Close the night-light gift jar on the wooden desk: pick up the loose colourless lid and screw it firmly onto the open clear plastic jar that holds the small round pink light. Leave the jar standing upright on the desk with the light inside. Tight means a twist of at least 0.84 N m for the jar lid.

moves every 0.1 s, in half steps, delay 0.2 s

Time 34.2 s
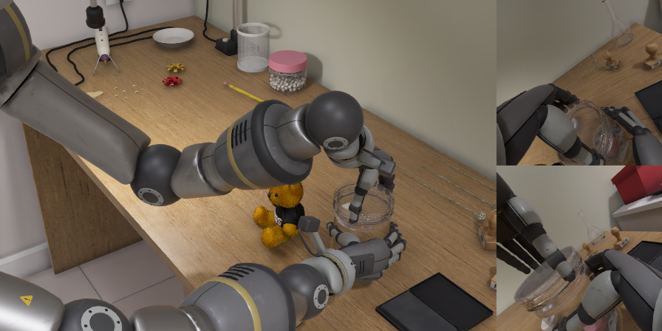C532 R548655449508521597600500492079t513488602i517580606m503579605r489579602l477576591e465624361 L549643450501600500436501423080t513507603i518414605m503412605r489413602l476418589e470638460

Rm501482498 L494520497499532501500r501509502
L496522496500538503500
L494524497500540503500t496456497
L494526497500540503500
Rt500541500 L494528497500542503500t500454497m501517501r501507501
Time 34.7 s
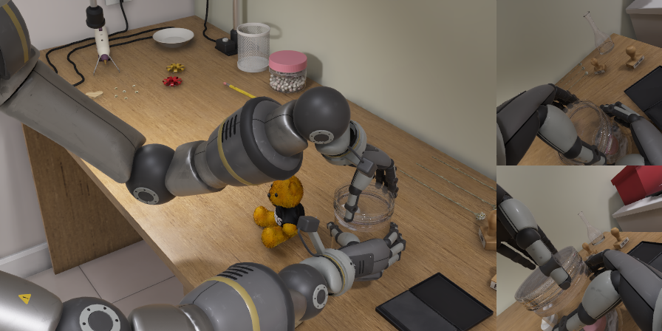C532 R548655449509521597600500491079t513488603i517580605m503579605r489579602l477575592e464624362 L549643449501600500418501443080t515507604i518413605m502411605r488413602l476418589e467641465

L496528499500542503500
L496528499500542503500
L496526499501542501500
L496526499501542501500
L496526499500542503500
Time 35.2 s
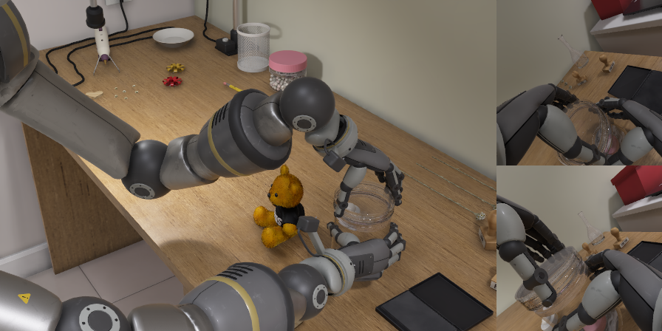C532 R548655449509521597600500491079t513488603i517580605m503580605r489579602l477575592e464624362 L548643449502600500403501476080t516507604i517413605m502411605r488413602l476418589e464643471

Rt499540500r501490500 L496526499500542503500
L496526499501542501500
L494526497501542501500
L494526497500542503500
Rt499539500i500469497 L496526496500538503500
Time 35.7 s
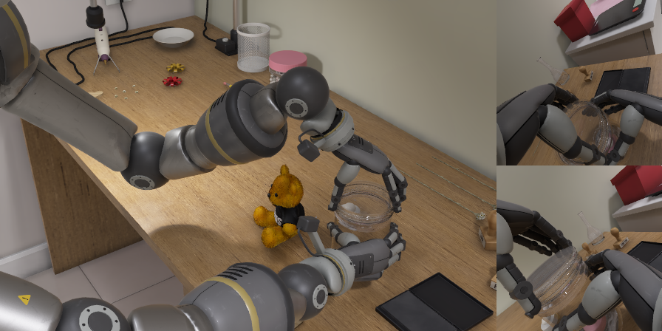C532 R548655449509521597600500491079t513488603i517580605m503580605r490579602l477575592e464624361 L547644448501600500401501512080t515507604i517413605m502411605r488413602l476418589e463642478

L497526497501534501500
L497528497501532501500
Rt499538501 L497528497500532503500
L497526497500530503500
L499528496500530503500
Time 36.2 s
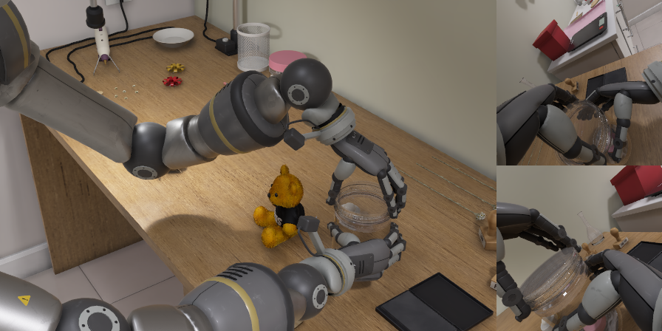C532 R548655449509521597600500491079t513488603i517580605m503579605r490579602l477575592e464624361 L546644449501600500409501540080t515507604i517413605m501411605r488413602l476418589e463640483

L500528497500532503500
L499528499500532503500
L500528500499532501500
L500528500499532501500
L500528500501532501500
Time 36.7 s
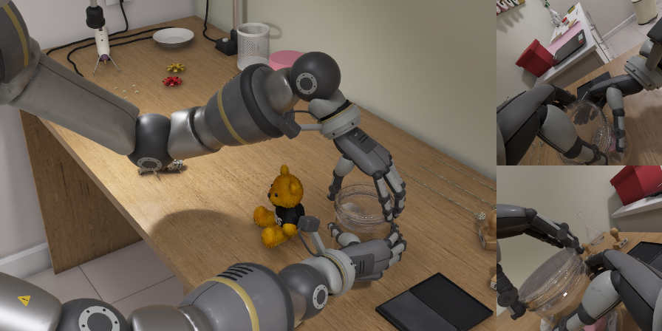C532 R549655449509522597600500490079t512488603i517580605m503580605r490579602l477575592e464624361 L546644449501600499422501562080t518508604i517413605m501412605r488414602l476418589e464638485

L501528499501532501500t496454497r502507501
L501528499500532503500
L500528500500532503500
L499528499500526503500t492454497r502506501
L499528499501520501500
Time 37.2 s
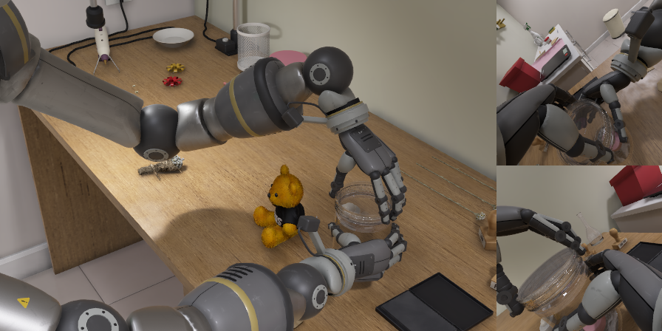C532 R549655448510522597599500490079t513488602i517580605m503579605r490579602l477575592e464625361 L546644450501600500439501579080t526507603i515413605m500413605r487416602l476418589e467634487

L499528499501518501500
L499528499501516504500
L499528499501516504500
L497530497503516503500t489456497r502506500
L499530499503516503500
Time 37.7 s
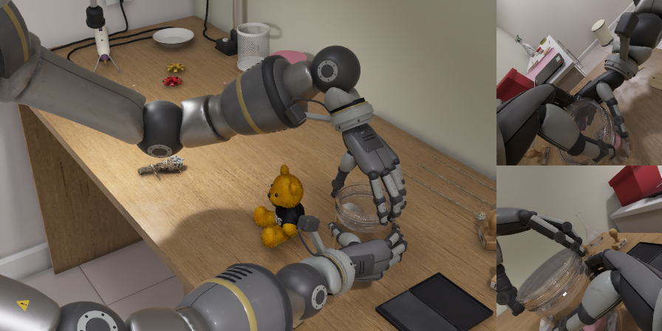C532 R549655448511522597599500489079t513488602i517579605m503579605r490578602l477575592e464625362 L547644450501600499448502585079t530505603i514414605m500414605r487417603l476418589e468633487

L499530499503516503500
L500528500503516503500r503507501
L500528500500516503500
L500530500500516503500
L500530500501516501500
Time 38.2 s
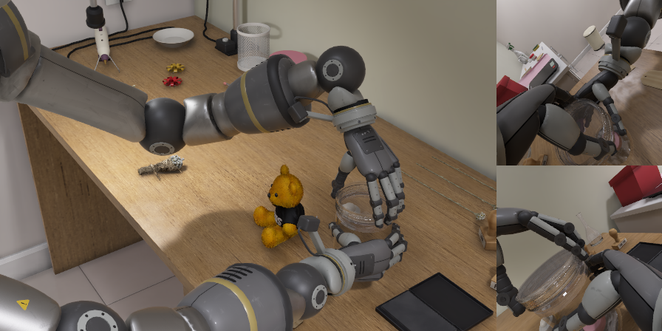C532 R549655449511522597599500489079t513488602i517580605m503579605r490578602l477575592e464625362 L546644450501600499456501590076t533504603i516415605m500415605r487418602l476418589e469632487

L500530500501524501500
L501530501501530501500
L501530501500534503500
L503528503500532500500t483460498
L503526503500526500500
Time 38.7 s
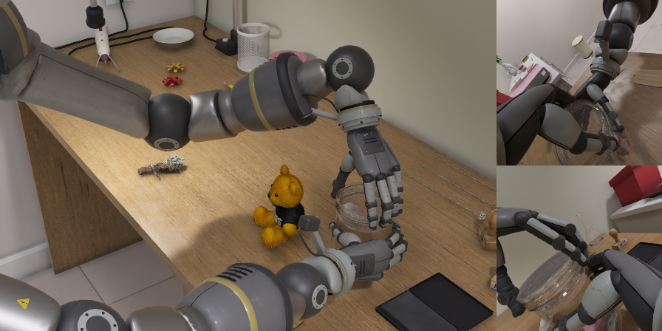C532 R549655449511522597599500489079t513488603i517580605m503580605r489579602l477575592e464625362 L546645449500600500472500596070t538501602i516418606m501417606r488419603l476418589e472629486

L503526503500520500500
L504526501499516501500
L504526501497514500500
L506526503499514499500
L506526503499516499500
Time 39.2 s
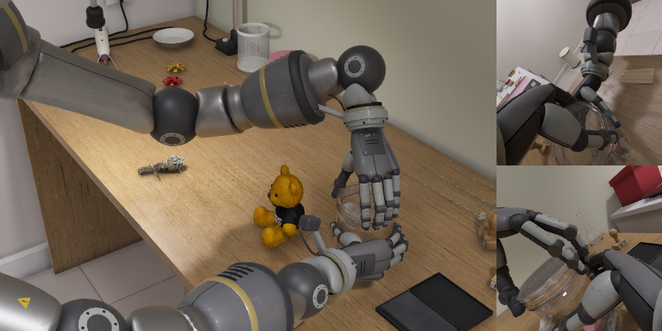C532 R549655449510522597599500489079t513489603i517580605m503580605r489579602l477575592e464625362 L545645449499600500486500599064t541496601i517421607m501418606r489419603l476418589e474626485

L506526503497522500500
L506526503497526500500t479467499i500520501
L507524502499520499500t478469500i501519501m502509500
Rt498538500m501481499r501490501l500501500 Lt477463496i501528496m502519497l501503501
Lt477465496i501526496l501506502
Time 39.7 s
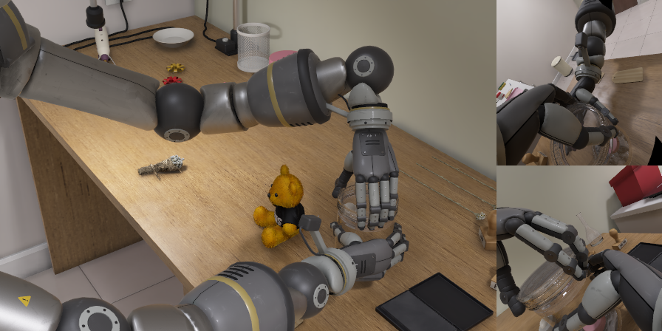C532 R549655449511522597599500489079t513489603i517581605m503580605r489579602l477575592e464625362 L545645449500600501500499600058t544491601i516422607m501419606r489420603l476418589e476623484

R494502503 Lt477466497m502517498r501504500l501508503
Rt498538500i500466497r501490501l500499500 L504502501500500500500t481470499i500521498m502515499r501503500l500506502
L506504503499498501500t476483503i500510499m502507499r501497499l499498499
L508508506496498499500t475507505i500490498m502491498r501490498l499486493
L507508507496494499500t471527498i500477493m501481494r501484496l499483491
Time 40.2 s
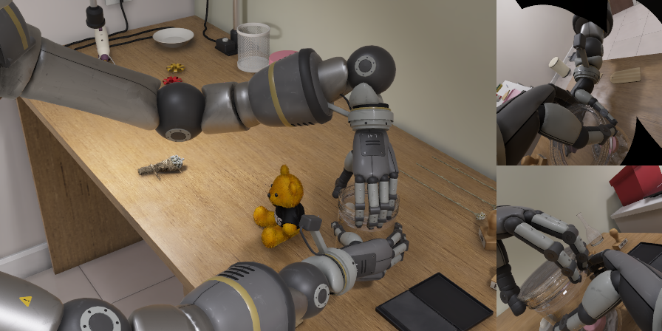C532 R550655449510522597599500490079t513490603i517581605m503581606r489580602l477575592e464624362 L545645449499600502500498600055t543491601i517425606m501421605r489420603l476424591e476623484

L508510509497490497500t475529495i500476492m502482494r500485495l501487492
L508508506499488499500t478525491i500484494m502487496r500489495l501491493
L503500506497488500500t489514492i500495498m501495499r500494497l500494496
L501498504497488500500t488507494m500499500l500497498
L501500504500486500500t497498500l500499499
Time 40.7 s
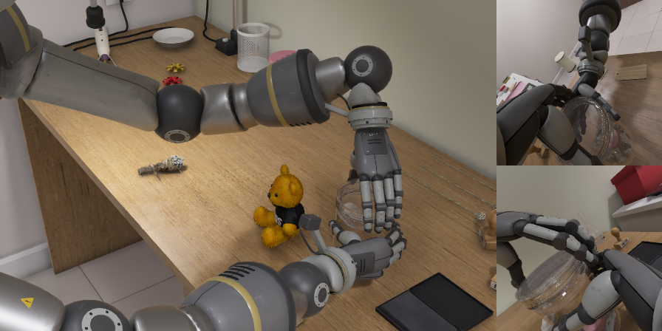C532 R549655449509521597600500491078t513489603i517580605m503580606r490579603l477573592e464624361 L547645451500600500490500599080t513526595i518400598m503399599r490401596l476404580e475625485

L501500501500486500500t502494504m500501500
L500498500500486500500t505494504
L500498500500482500500
L500500500500476500500t501499500i500502501m500502501r500501501l500501501
L500500500500464500500t500497501r500502501
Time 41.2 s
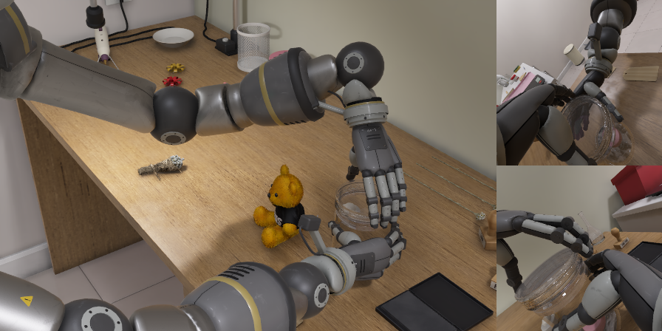C532 R549655449509522597600500491078t513489603i518580605m503580606r490579603l477573592e465624361 L547644452500600500476500597080t512522597i518400598m503400599r490400596l476403579e472627486

L500502500500452500500t500494503i500505502r500502501
Rt498539500i500468497r501492500l498502500 L500502500500432500500t500500501i500501501
L500504500500414500500t500498501i500501500
Ri499469497m501483498r500493500l500499500 L501502499500404500500t500491503i500505502m500503501
L501502499499404501500t500499500i501500500m500499500e478536474
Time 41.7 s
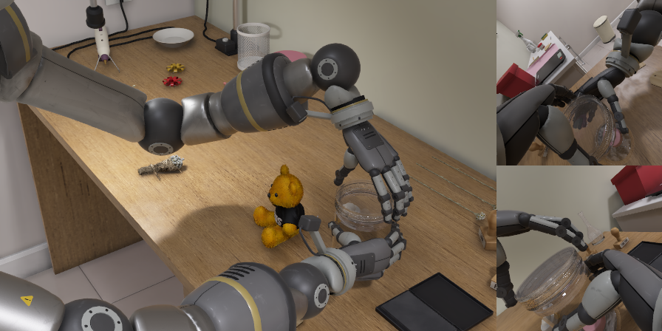C532 R549655449509522597600500491078t513489603i518580605m504580606r490579603l476575592e465624361 L547644452500600500430500572080t513519599i517403600m503402600r490402597l476404580e465635488

L501502499499404501500t500503499i500498499m500499500
Ri500468497m500482498r501492501l500501500 L501502499500406500500m500499500
L500502500501420499500
Ri499469497m500483498r501493501l500498500 L500502500500440500500
L500500500500468500500
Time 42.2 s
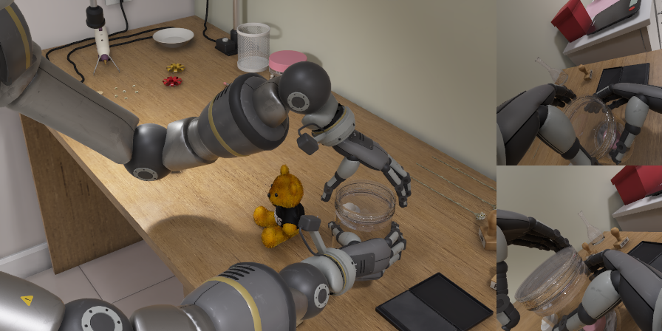C532 R549655449509522597600500491078t513489603i518580605m504580606r490579603l476575592e465624361 L547644452500600500400500496080t512518599i518403599m503402601r490402597l476405580e463642479

Ri499468497m501482498l500501500
L500502500
Ri500469497m501483498r500494500l501499500
hold
hold
Ri499468497m500482498r500493500l499501500 L500502500
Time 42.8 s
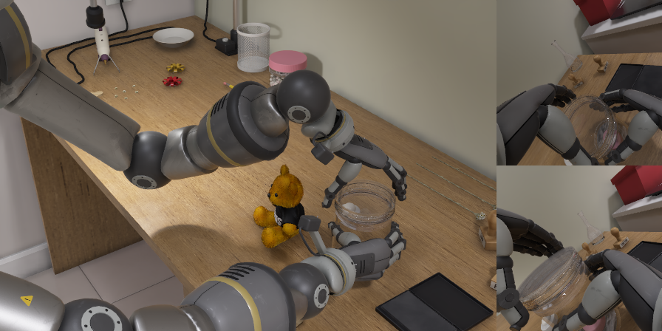C532 R549655449509522597600500491078t513489603i518580605m504580606r490579603l477574592e464624361 L547644451501600500402500482080t512519599i518403599m503402601r490402597l476405580e463642477

L501502499
Ri499469497m500483498l500498501
hold
hold
Rt499539500m500482498r500492501l500502499 L500498500t500496502i500502501m500504502r500503502l500504503
L500496500t500493504i500505503m500507504r500506504l500507506
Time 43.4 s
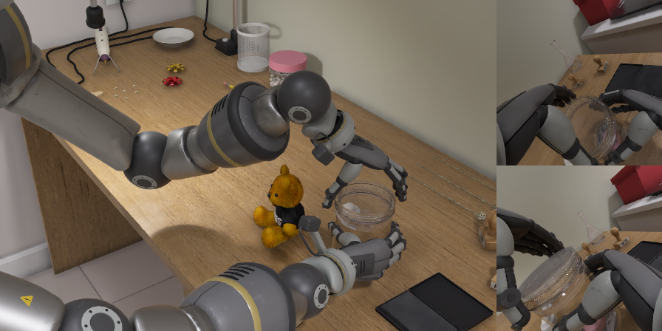C532 R549655449509522597600500491078t513489603i518580605m504580606r490579603l477573592e465624361 L547644451500600500402500482080t512519599i518403599m503402601r490402597l476405580e463642477

Lt500490505i500508505m500510504r500509505l500509506
Ri498468497r500493500 Lt500490504i500509505m500511503r500510503l500509506
Lt500494502i500511503m500511501r500511501l500508504
Lt500490503i500505502m501500500r500503500l500501501
Lt501470505i500512503m500504501
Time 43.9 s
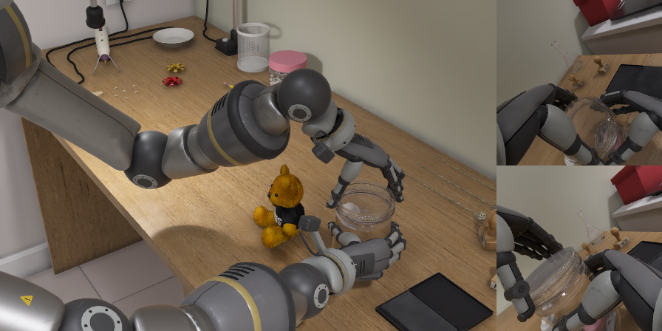C532 R549655449509522597600500491078t513488603i518580605m504580606r490579603l477573592e464624361 L548643451501600500402501482080t512513602i518409604m503412605r490415602l476416588e464641477

Lt502451501i499520504m500509501r500498500
Lt502449499i499525504m500513501r500505501
L500508500500502500500t502450498i499528505m501516501r500509502
L501514501500508500500m501517501r500510502l500501500
L501516501500514500500t501451498r501509501
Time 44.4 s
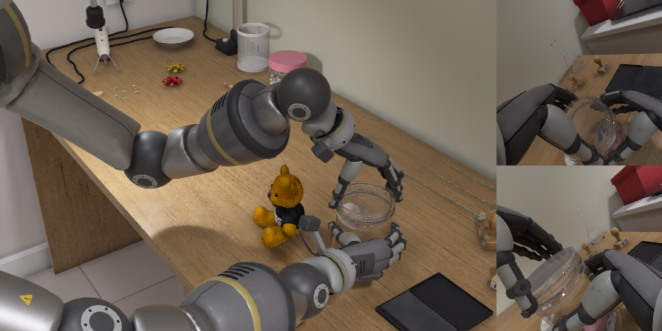C532 R549655449509522597600500491078t513489603i517580605m504580606r490579603l477574592e464624361 L547643451500600499402500482080t513508604i518409603m503410605r489414602l476415587e464641477

L501518501500518500500r501507501
L500520500501522501500
L500520500501524501500t495450498r502507501
L501520501501526501500t492450498
L500522503501528501500t490450497i501529505m504515501
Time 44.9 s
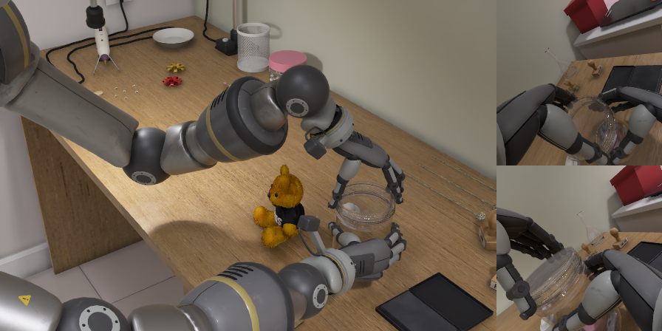C532 R549655449510522597600500490078t513489603i517580605m504580606r490579603l477574592e464624362 L547643452501600500400501497080t519509604i516408603m501411605r488416603l476416587e463641480

L500522503500528503500t487450497
Ri500469497m500483498l500499500 L500522503500528503500t496449497i501528505m503514501r502505500
L501522501500522503500
L500522500500516500500
Ri499469497m501483499r500492500l499504499 L501522499500514500500t493450497m503514501r502501500
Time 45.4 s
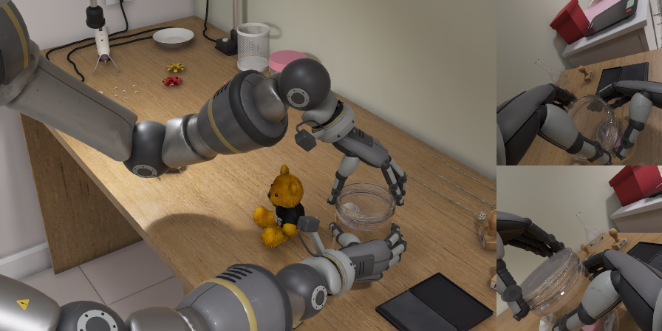C532 R549656448511522597599500489077t513489603i518579605m503579606r490578603l477572593e464625362 L547643453501600500401501515080t524507604i515408603m500411605r488417602l476416587e463640483

L501522499500514503500r502499500
L501520499500512503500
Rm500484499r500493500l500499500 L501520499501512501500r501502500
L501520499501512501500r501505501
L501520499501512501500
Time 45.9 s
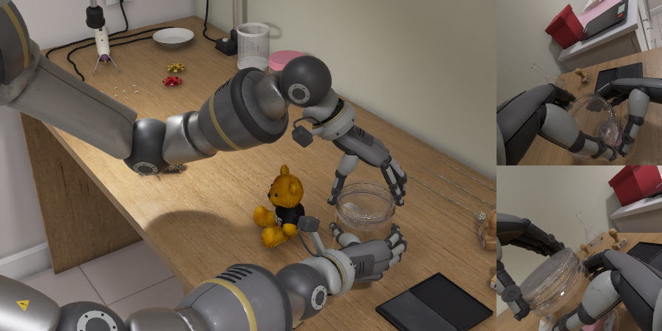C532 R549656448511522597599500489077t513489603i517579605m504579606r490578603l477575592e464625362 L547643453501600499402501522080t529506604i514407602m499412605r489416602l476416587e462640484

Rl500498500 L503520497501512501500r501501500
L503520497501514501500r501502500
L501520499500514503500
Rt498538500l500502500 L500520497500514503500
L501520496501518501500t486451498r502500500
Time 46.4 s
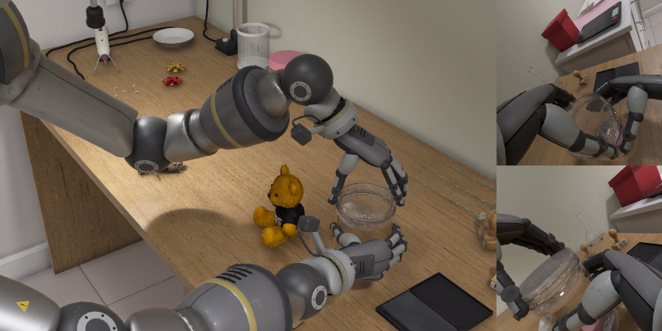C532 R549655448511522597599500489077t513490603i517579605m503579606r490577603l477572592e463626362 L548643454501600500404501527080t531506604i514407602m499412605r488417602l476416587e463639485

L501522496501522501500
Rl500498500 L501522496501520501500
L499522496500516503500t488452498r501503500
L499524496500516503500
Ri500470498r501493500l500502500 L500524494501516501500
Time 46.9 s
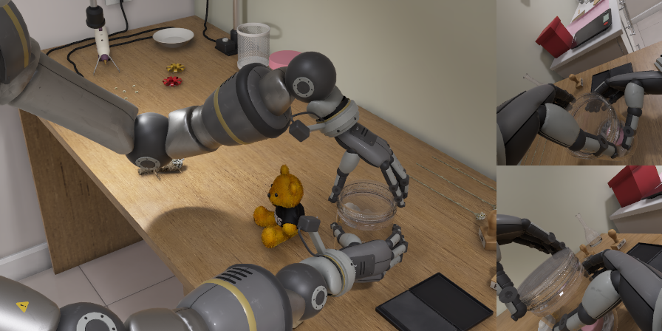C532 R549655448511522597599500488077t513490603i517579605m503579606r489577602l477572592e463626362 L548643454501600500407501536080t532505604i513407602m498412605r488417602l476416587e463638486

L500524494501514501500r502498500
Rl501500500 L500524494500514503500
hold
Li504529506r502505501
hold
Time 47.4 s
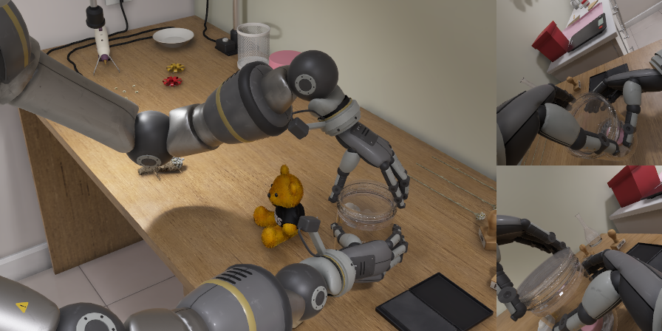C532 R549655448512522597599500488077t513490603i517579605m503579606r490577602l478572592e463626362 L548643454501600499409501541080t535504603i512407602m498412605r488416602l476416587e463638487

hold
L497526494501512501500
L497526494501518501500
L497528494501522501500
L499528493500526503500
L499528493501524504500
L497528494503520503500
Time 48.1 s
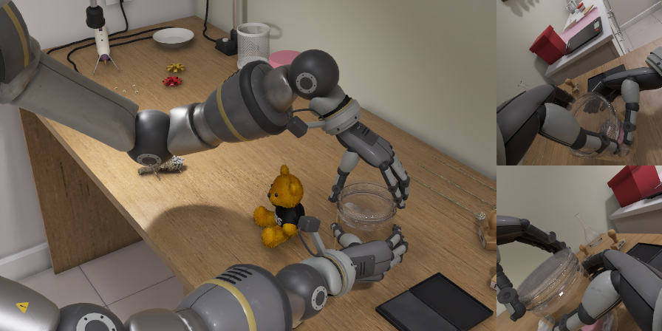C532 R549655448512522597599500488077t513490603i517579605m503579606r490577602l478572592e463626361 L548643454502600499412502547080t537504603i511407602m497413605r488417603l476416587e463637488

R503504500500500500500 L503504500500498500500
hold
Lt483454498m505513501r501505500
hold
Lt486454498i503529506
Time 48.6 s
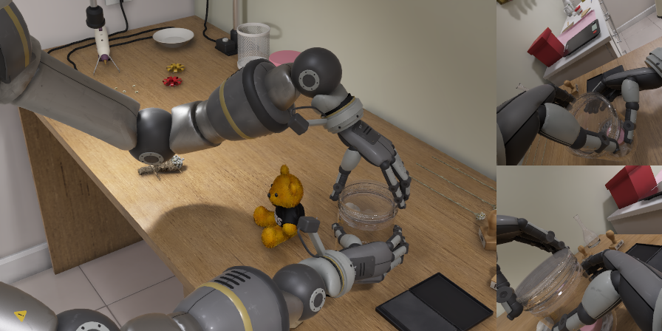C532 R550656448514522597599499486076t514489603i518578605m504578606r490576602l478572592e462628362 L549643454501600499412501548080t535503603i513407602m499412605r489417603l476416587e464637488

L500508500500506500500t487454498r501504500
L500512497500508500500r501502500
L499518496500510500500
L499522496500512500500
L499524496500516500500t488454498i503529506
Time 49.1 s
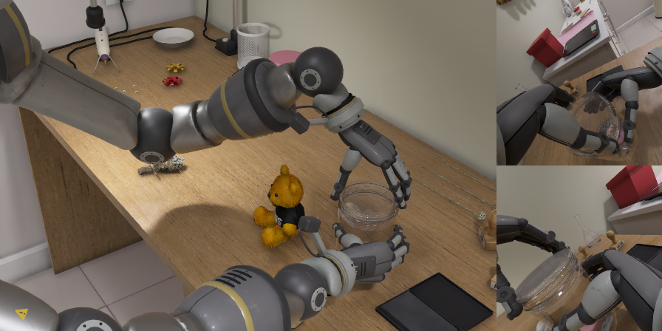C532 R550656448513522597599499486076t513489603i518578605m503578606r490576602l478572592e462627362 L549643454501600499413501549080t536503603i512407602m498412605r488417602l476416587e464637488

L499526496500520500500
L499528496501520501500
Rr500494500l499499500 L499530496501520501500t482454498i505529506r502501500
L499530496501518501500
L499530496501518501500
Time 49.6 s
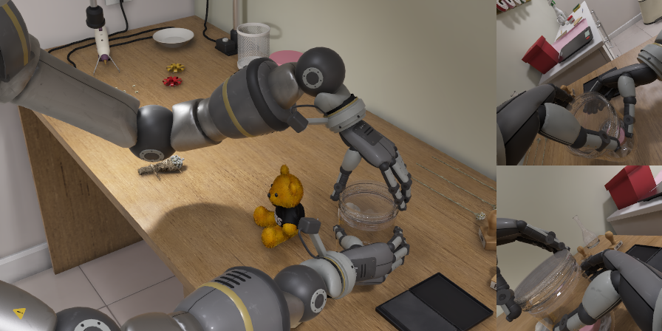C532 R550656447514522597599499486074t512490603i518577606m504577606r490575602l478572592e463627361 L549643454502600498419502558080t538503603i511407602m497412605r488417602l476416587e464636489

Rt499538500r500494500l500502500 L497530494501516501500
hold
L497530494501510504500
hold
hold
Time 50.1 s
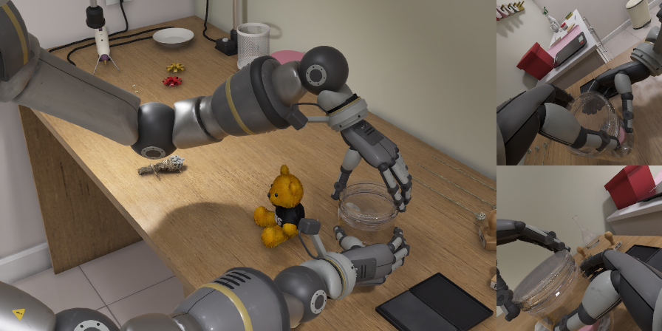C532 R550656446514522597599499486074t512490603i518577606m504576606r490573603l477574592e462627361 L549644454502600498423503563080t538502603i510406601m497412605r488416602l476416587e465635489

R498502510 L496528493503500503500
L497526491506490503500
R498502507 L497524491504482504500
R500502506t499529502i500479499m500491500r500496500 L497522491501476504500
R500500506t499510502i500493500m500497500r500499500 L497520491503474503500t486453497r501504501
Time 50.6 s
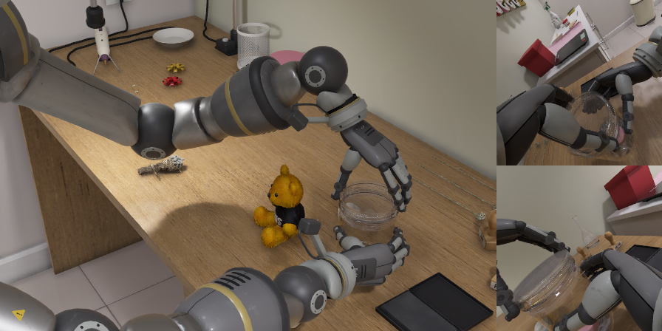C532 R550656446514522597599499486073t512490603i518577606m504576606r490573603l477574592e462627361 L549643454501600500418501557080t534503604i512406601m498411605r488415602l476416587e465636488

R499500504t500499500i500501500m500501500r500501500 L497518491503474503500i503530506r501506501
Rl500501500 L499518493501478501500r501508501
R497500506l500502500 L499516496501484501500t496452496
R496500510t501500500i500499500m500499500r500501500 L500516497500490503500t500451496i501529506
R497500514500498500500t501499500i500501501m500502500r500502500l500503499
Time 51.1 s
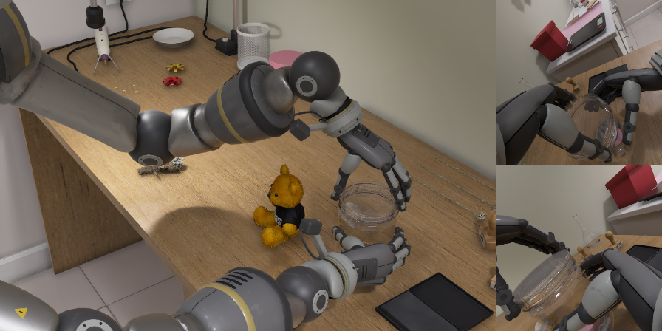C532 R550656446513522597599500487079t512487602i518580605m504579606r490576603l477574592e463626360 L548643452500600500407500537080t521506605i515407602m500410605r489414602l476416587e464638486

R497500520t501497499i500507500m500508500r500508500l500508497 Lt502451496m502515501r500507501
R498500524t501495497i500511497m500514498r500516499l500511495 Lt502451496i500528505r500506501
R500502520500498500500t501492495i500514494m500517495r500520495l500514492
R503502514t500495496i500512494m500510496r500514495 L500518497501500501500
Rt500499499i500506497m500503498r500504497l499507495
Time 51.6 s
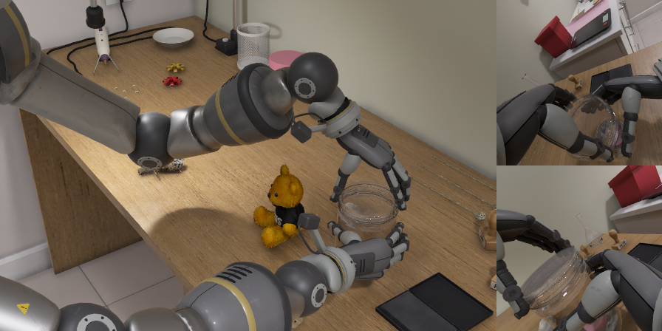C532 R549655450512522597599499488081t513483600i518590603m503591605r490590602l477584588e463626364 L548643452500600500406500535080t527506604i515407602m500410605r489415602l476416587e464638486

Rt500503501i500499500m500498500r500498500
Rt497504502
Rt500497498i500493504m500496502r500495503l500495503
Rt500495497i500491505m500493504r500492504l500493504
Ri500489504m500490503r500489503l500491505 Lt497452497m501515501r501504501
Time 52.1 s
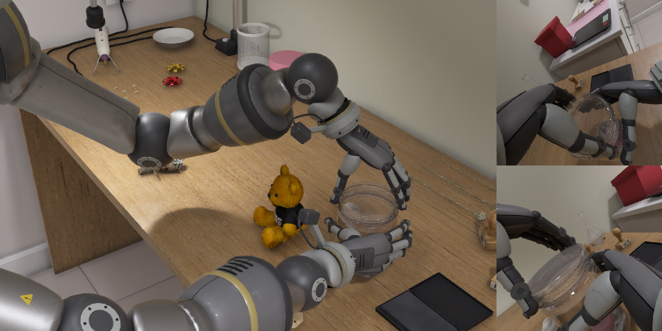C532 R549655451511522597599499489081t512482599i518596600m503596602r490597599l477590584e464625364 L548643452500600500406500535080t529505604i514407602m500410605r489415602l476416587e464638486

Ri500498501m500489502r500489501
Rm500489500r500489500l499499500 L500516500
Rm500494500r500498500l499502499 Li501528506m502514501r501506501
Rt501515506i500490503m500497500r500498501
Rt502532510i499480505m500493501
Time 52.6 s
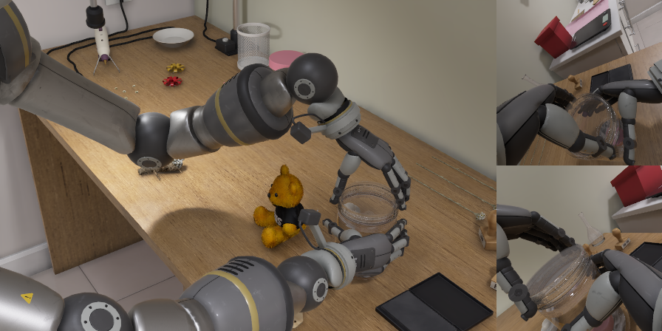C532 R550655451511522597599499489081t512476596i518592603m503584605r490583602l477581590e464625364 L548643452500600500406500535080t529505604i514407602m499411605r489415602l476416587e464638486

Rt502538509i499478504m500489500r500494501
Rt502530508i499482503l500501500
Rt501528508m500487500r500492501l500499500
Rt502529508i500482503m500486500l500498501
Rt502530508m500485500
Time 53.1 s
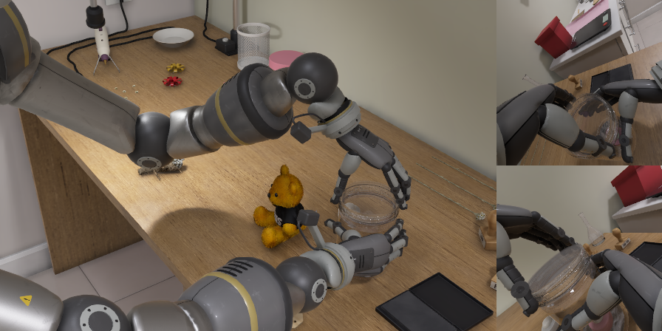C532 R549655451511522597599499489081t512482597i517588604m503586605r490585602l477583589e464625364 L548643452501600500406500535080t529505604i514406602m499410605r488415602l476416587e464638486

Rt503532508i500482503l500503499
Rt503533509l500497501
R504502504499500501500t503534507i499481503m500484500r500491501l499500500 L500520497501504501500
Rt503535502i499473501m500476497r500491501l500497501 L500522497501512501500
R500502506t503547500i499469499m500472496r500490501l500497501 L501526496500520503500
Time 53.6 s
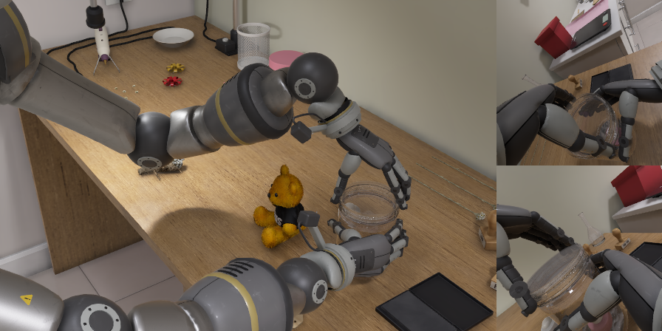C532 R550655451511522597599499489081t512489603i518585605m504584606r490584602l477581589e464625364 L548643452501600500406500535080t529505604i514406602m499410605r488415602l476416587e464638486

L503528494501528504500t494452496i502530506
Rr500490501l500496501 L503528492503532503500t487453497i504530506m505514501
L502528490503536503500r502502500
Rt501546500 L500528489501536504500
L500530489501536504500
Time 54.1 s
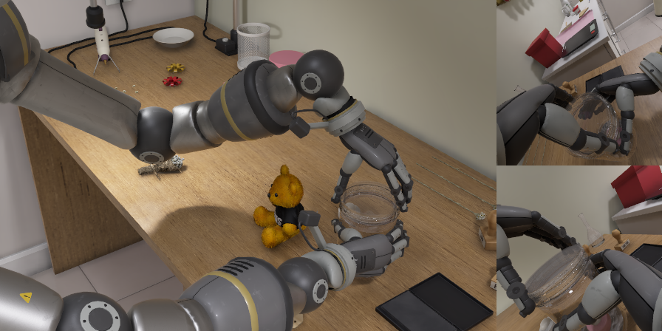C532 R550655450512523596599498488080t513489603i517582604m503582605r490582603l477578591e463626365 L549643452501600501415501553080t536503603i512407602m497412605r487417602l476416587e465635488

L502528493500532503500
Rt500545501i500471500 L500528494501524501500
L503526497501516501500
L503526497501514501500
Rt499544501r500491500 L504526499501514501500
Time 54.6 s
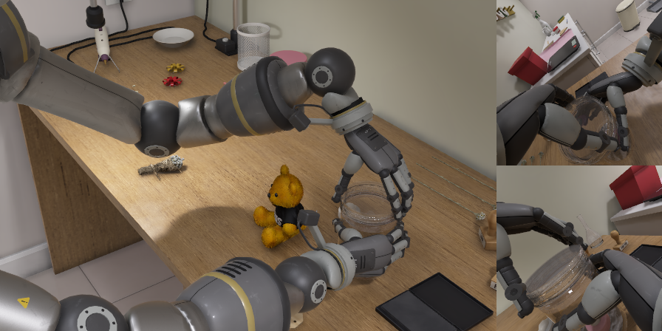C532 R550655450514523596599497486080t513489603i518582605m503582605r490581603l477577591e463627365 L549644451501600500428500570078t538503603i513410603m499413605r488416602l476416587e467633488

L503528500501516501500t482454498r502501500
L501528499501518501500
Rt498544501r500490501 L503526497501522501500
L504526499501524501500
L504528499503526500500
